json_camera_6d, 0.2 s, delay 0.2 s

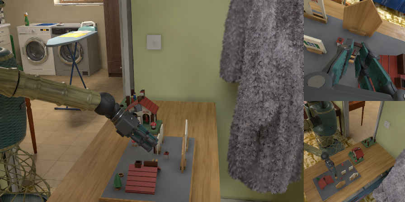R -6 161 1264, 75 65 13, -13 33 -93, 15. Camera 1469, -2 -94 -33
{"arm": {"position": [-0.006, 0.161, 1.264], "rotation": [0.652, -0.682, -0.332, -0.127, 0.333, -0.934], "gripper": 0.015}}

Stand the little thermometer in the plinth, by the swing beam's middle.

{"arm": {"position": [-0.011, 0.073, 1.248], "rotation": [0.653, -0.681, -0.331, -0.127, 0.331, -0.935], "gripper": 0.009}}
